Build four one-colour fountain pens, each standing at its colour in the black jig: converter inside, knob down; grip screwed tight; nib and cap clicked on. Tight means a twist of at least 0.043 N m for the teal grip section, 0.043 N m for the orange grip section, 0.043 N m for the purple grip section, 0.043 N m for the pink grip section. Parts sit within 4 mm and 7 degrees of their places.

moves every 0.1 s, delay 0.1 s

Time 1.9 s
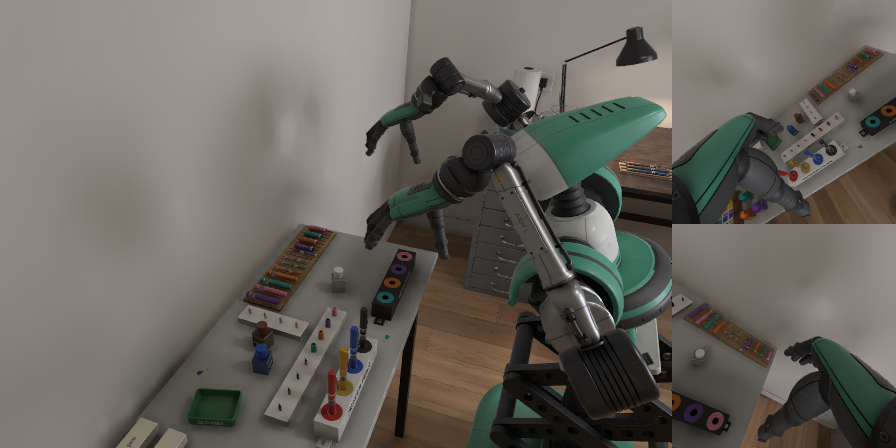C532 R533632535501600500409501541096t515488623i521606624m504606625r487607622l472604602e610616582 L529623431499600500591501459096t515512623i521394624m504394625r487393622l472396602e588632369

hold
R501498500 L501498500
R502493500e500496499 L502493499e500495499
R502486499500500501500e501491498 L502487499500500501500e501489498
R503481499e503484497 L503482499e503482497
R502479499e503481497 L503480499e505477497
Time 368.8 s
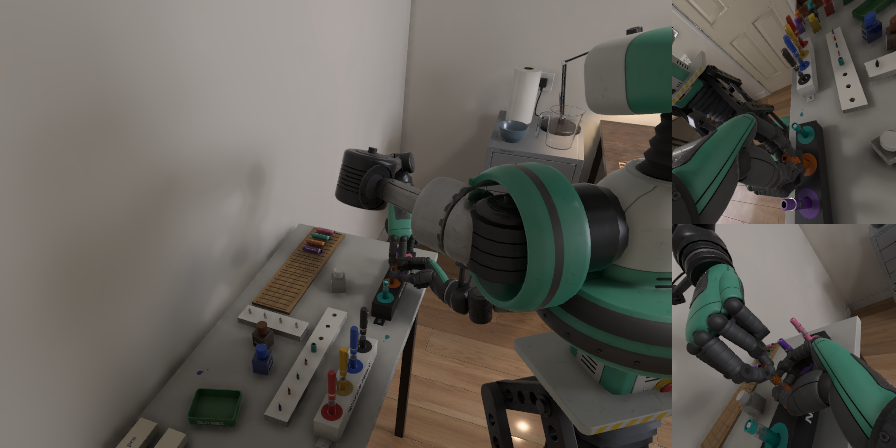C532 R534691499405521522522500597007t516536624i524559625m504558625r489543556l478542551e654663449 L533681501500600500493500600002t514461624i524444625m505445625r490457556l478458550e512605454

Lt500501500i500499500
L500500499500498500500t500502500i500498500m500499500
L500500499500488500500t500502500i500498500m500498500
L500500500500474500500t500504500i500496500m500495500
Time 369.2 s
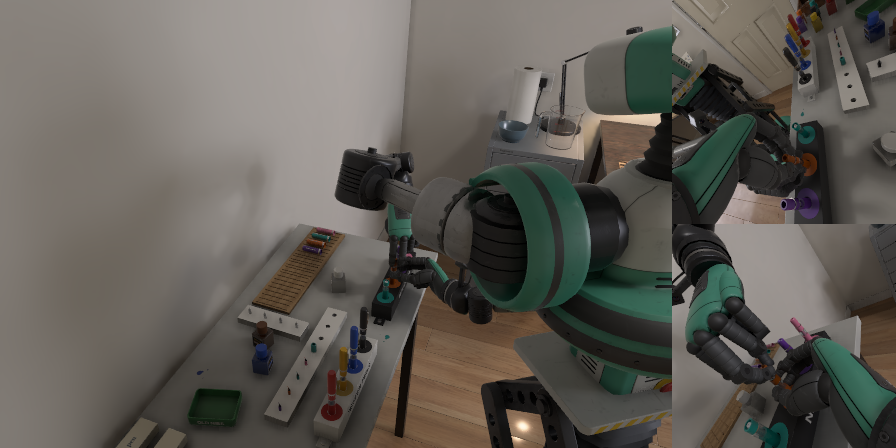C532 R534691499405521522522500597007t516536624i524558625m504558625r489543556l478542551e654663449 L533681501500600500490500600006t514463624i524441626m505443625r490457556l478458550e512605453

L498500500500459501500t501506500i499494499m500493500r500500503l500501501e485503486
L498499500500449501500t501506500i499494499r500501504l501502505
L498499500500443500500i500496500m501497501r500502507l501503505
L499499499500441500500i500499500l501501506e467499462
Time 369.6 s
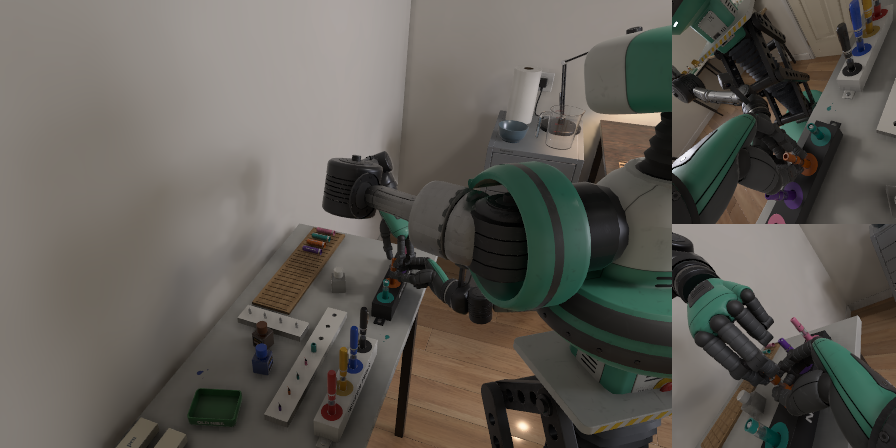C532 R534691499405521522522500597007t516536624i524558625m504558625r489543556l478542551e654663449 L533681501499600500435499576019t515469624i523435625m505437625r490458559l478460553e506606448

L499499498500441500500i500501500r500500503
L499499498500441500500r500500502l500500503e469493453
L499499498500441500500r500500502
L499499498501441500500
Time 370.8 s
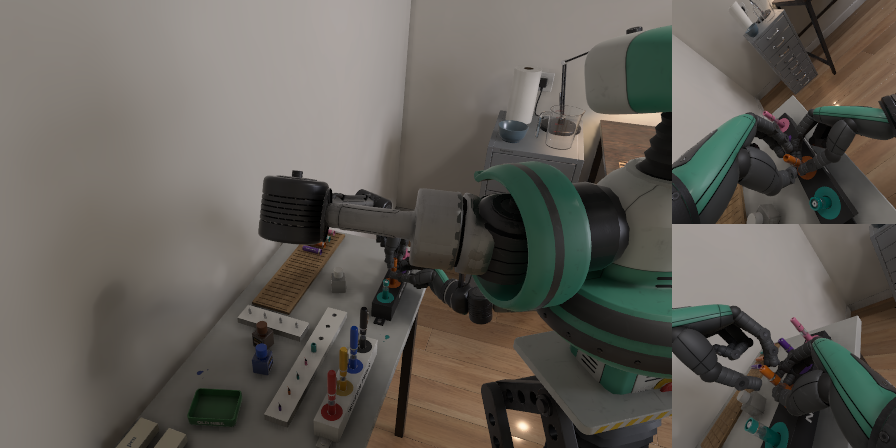C532 R534691498405521522522500597007t516536624i523558625m504558625r489543556l478542551e654663449 L532681500500600500458500409020t515471624i523436625m506436626r490460566l478461560e484596413

L500500500500463501500
L500499500500459501500
L501499501500454501500e506508522
L501500501500447501500
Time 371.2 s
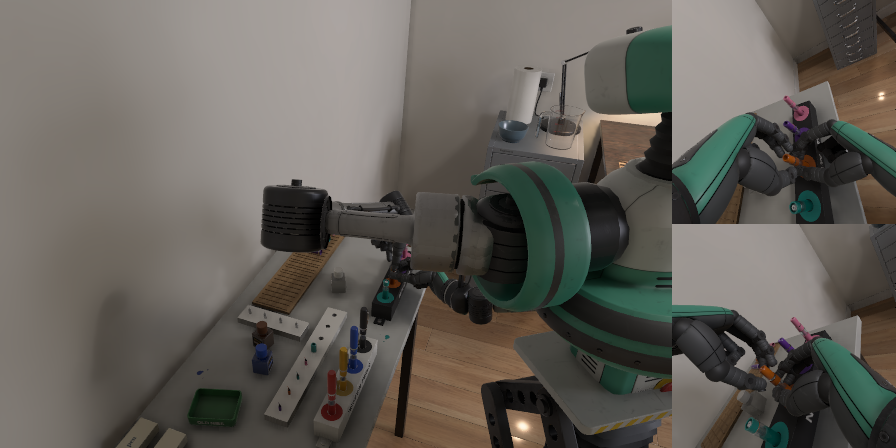C532 R534691498405521522522500597007t515536624i523558625m504558625r489543556l478542551e654663449 L532681499500600499509499400020t515471624i523436625m506436626r490460566l478461560e484599413

L501500501500442501500e516510544
Re500499503 L501500501500441501500
L501500501499441501500
L501500500499441501500
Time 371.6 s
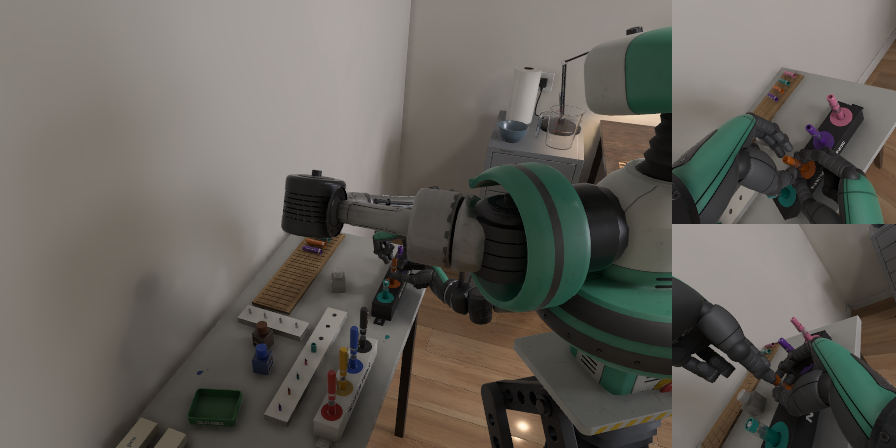C532 R534691498405521522522500598007t515536624i523558625m504558625r489543556l478542551e654663450 L533681500501600501578500438020t515471624i523436625m506436626r490460566l478461560e490603429

L502500500498447501500e527514536
L502500500498457501500
L501499500499472501500
hold
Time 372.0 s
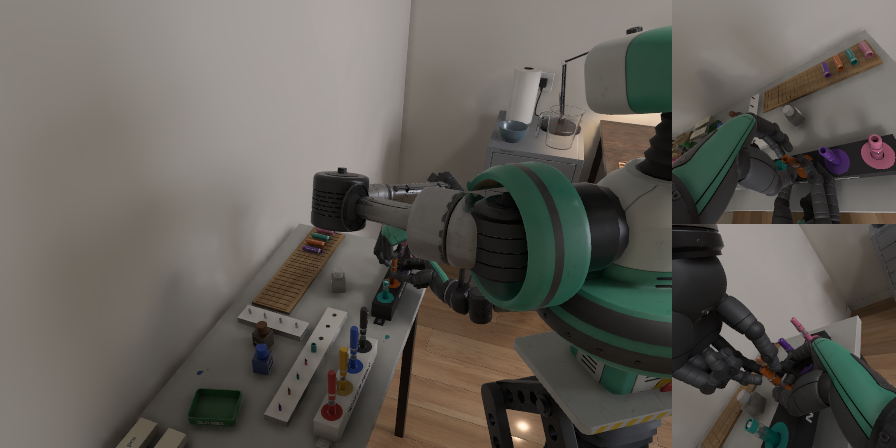C532 R534691498405521522522500597007t515536624i523558625m504558625r489543556l478542551e654663450 L533681500500600500600500502020t515471624i523436625m506436626r490460566l478461560e500609442

R500500499 L500500500499497500500
L500500500
hold
Lt500499500m500502499
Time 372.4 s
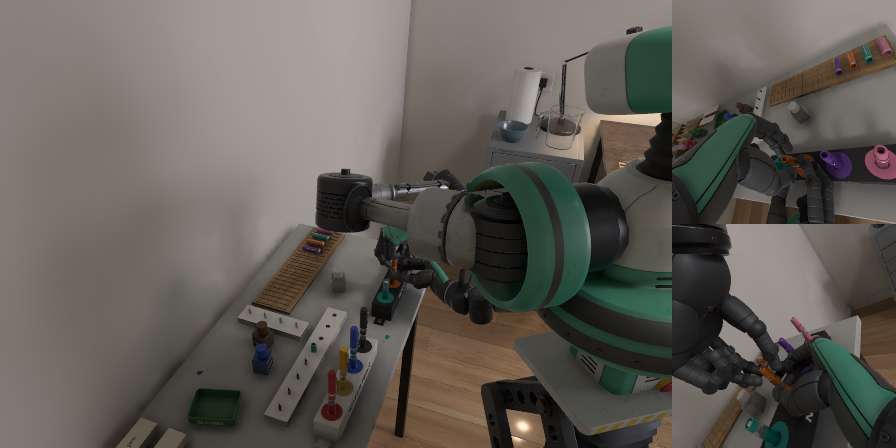C532 R534691498405521522522500597007t515536624i523558625m504558625r489543556l478542551e654663450 L533681500500600500600500507020t515471624i523436625m506436626r490460566l478461560e502610444

L501499500500501500500t500495500i500503500m500506499
L502499500m500505500
L502499500500501500500t500496500i500504500m500504500
R500500500 L501500500500501500500t500496500i500504500m500505500
L500500500500502500500t500496500i500504500m500500499
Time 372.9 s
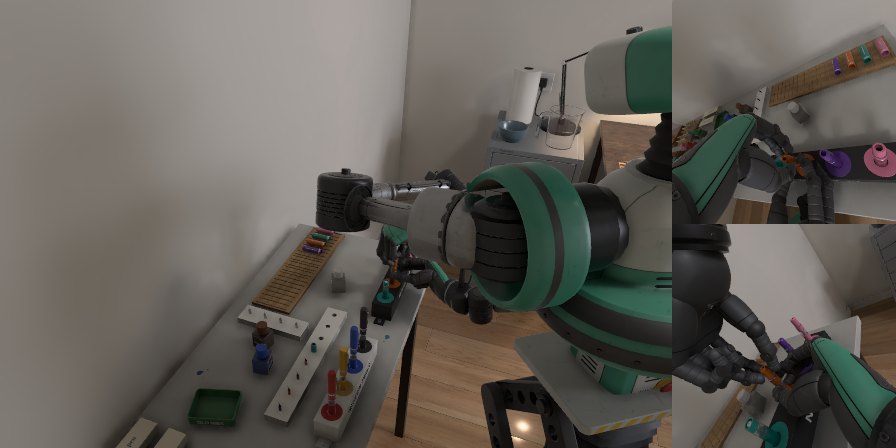C532 R534691498405521522522500597007t515536624i523558625m504558625r489543556l478542551e654663450 L534681500500600500600500506012t515466624i523439625m506441625r490460566l478461560e502610444

Lt500496500i500504500m500499500
Rt501525489m501485492 L500499500501511500500t500496500i500504500
L500500499501524499500t500498500i500500499m500502500
L499500499500539499500t501493497i499503499m500506498r500500498l501500499e481486479
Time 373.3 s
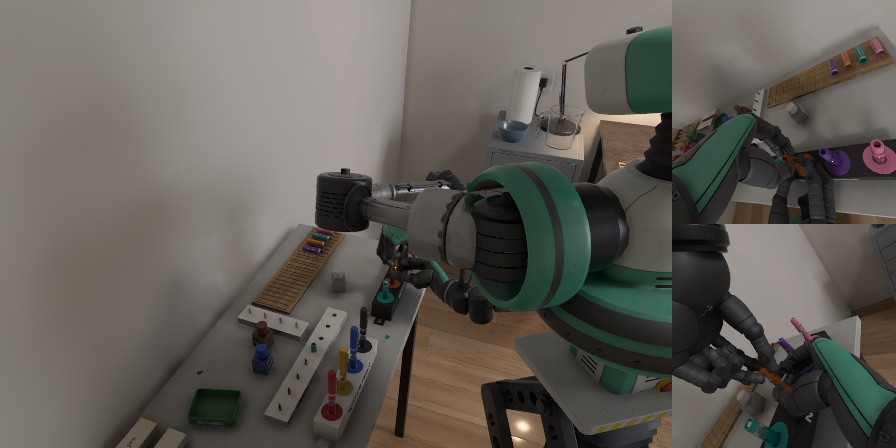C532 R534691498405521522522500597007t515536624i523558625m505558625r489543556l478542551e654663450 L534681500500600500600500500006t515463625i524442626m506440625r490460566l478461560e502610443

L498500499500550500500t502487494i499505497m499509496r500500497l501500497
L498499499501557500500t502484493i499507497
L499499499501558499500r500500497l501500497e474486454
L499499499500559499500t500485495i499505499m500507497r500500497l501500497
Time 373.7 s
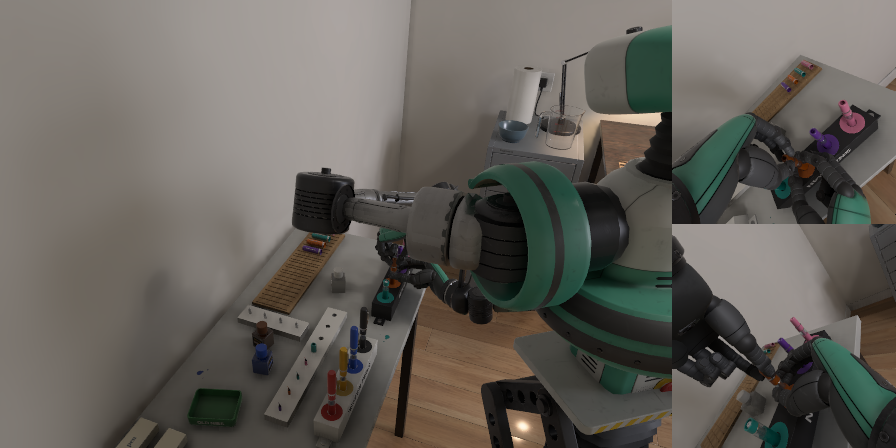C532 R534691498405521522522500597007t515536624i523558625m508558624r489543556l478542551e654663450 L533681500500600500579500438003t516461623i524444624m506443625r490460563l479461557e492604432

L499499500501559499500
L499499500501554499500t499486495r500500497l500500498e489489466
L499499501501546499500e494484481
L499499502500541499500i498506498r500499497l500499498
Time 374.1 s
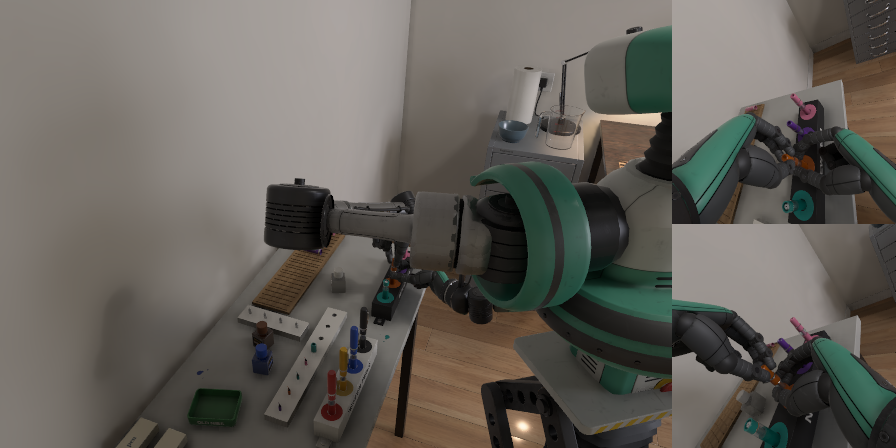C532 R534691498405521522522500597007t515536624i523558625m508558624r489543556l478542551e654663450 L533681499499600499509499400002t516460624i524444625m506443625r491460560l479461554e484600415

L499499502500536499500
L499499502501531498500
L499499502501528499500r499499499l500499499
Rt502525490 L499499503500528499500e501505505
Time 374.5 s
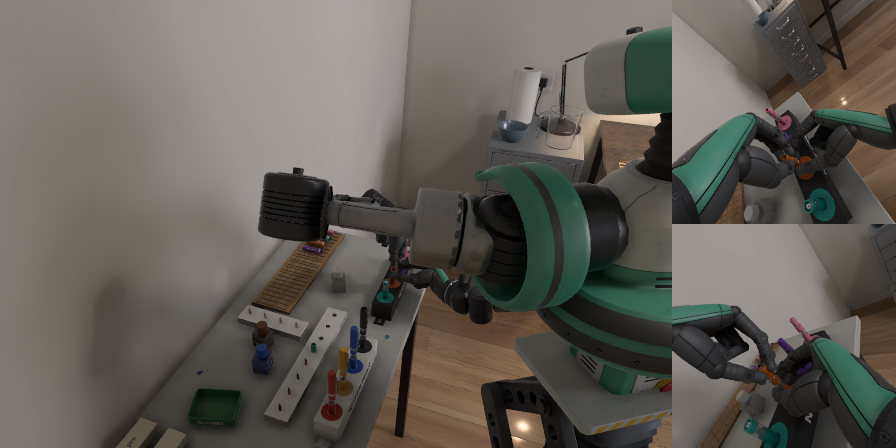C532 R534691499405521522522500597007t515536624i523558625m508558624r489543556l478542551e654663450 L533681500499600500457499410002t516460624i523443625m506443625r491459558l479460552e484594413

L499499503500531500500e501517504
L500499502500535499500t499486495r500499499l500499499e502523506
L500499502500538499500
L501499502500544499500
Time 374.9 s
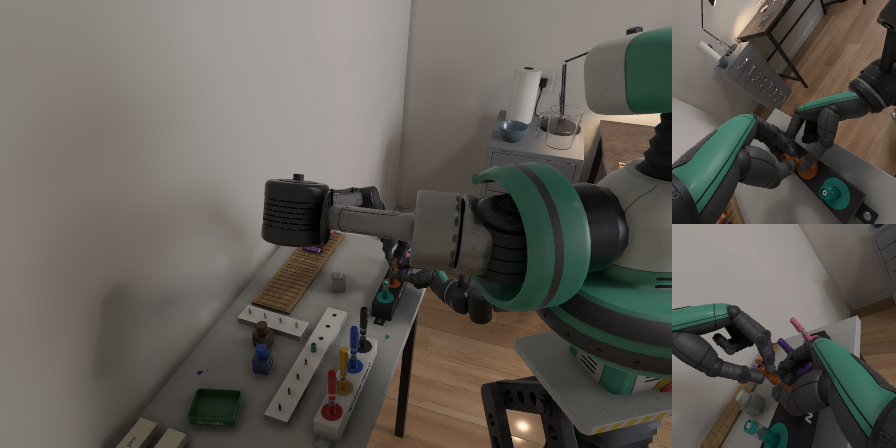C532 R534691499405521522523500597007t516536624i523558625m508558624r489543556l478542551e654663450 L532681500499600500423499436002t516461624i523443625m506443625r490459557l479459551e484599415

L502499503500552499500
L503499503499557499500
L503499503499559499500
L503499502499559499500t498486494r500499499e531506549
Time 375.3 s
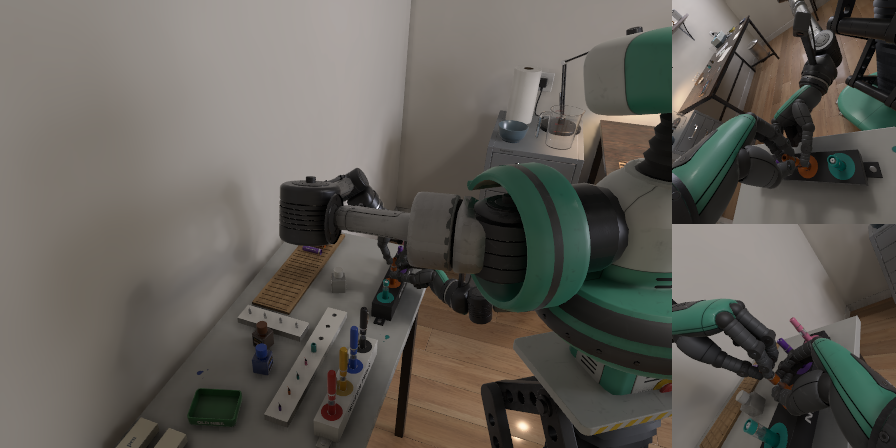C532 R534691499405521522523500597007t516536624i523558625m508558624r489543556l478542551e654663450 L532681500499600501400499501002t516461624i523443625m506444625r490458556l478458551e490605428

L503499502499559499500
L504499501499559500500e535497543
L504499500499559500500t498487495i499508497e533494536
L504499500499554500500e528494527
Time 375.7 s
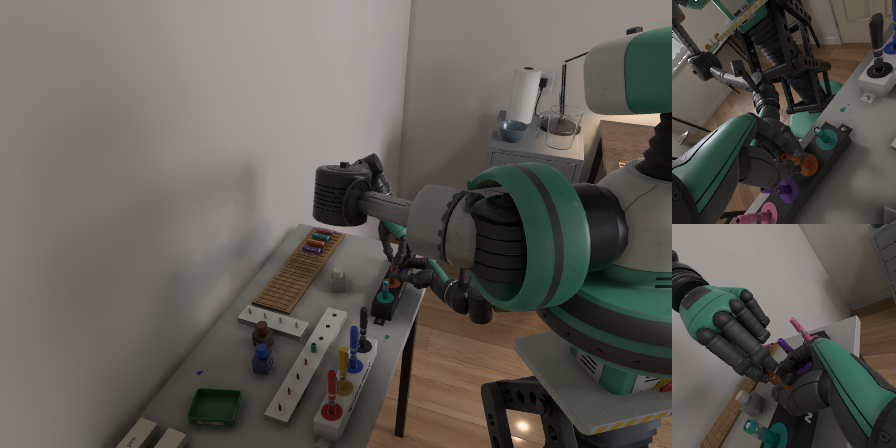C532 R534692499405521522523500597007t516536624i523558625m508558624r489543556l478542551e654663450 L533682501500600501433499575002t515460623i523442625m506444625r490457556l478458551e503607446

L503499500499545500500e520496518
Ri499489496m497485492 L503499500499529500500
L502499500499513500500
hold
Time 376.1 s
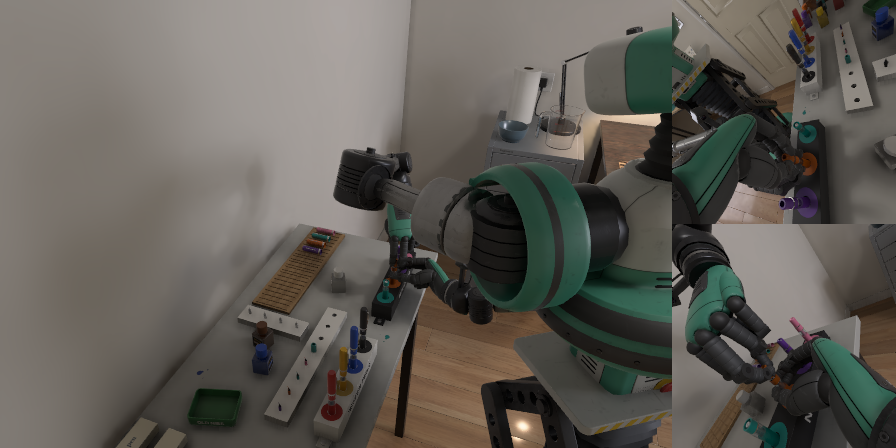C532 R534691499405521522522500597007t516536624i523558624m508558624r489543556l478542551e654663450 L533681501500600500490500599002t514460623i524443625m506444625r490457556l478458551e511605453

hold
L502499499500500500500t500490497
Lt500495499i499503499m500503499
L501499500500499500500t500500499i500499500m500499500
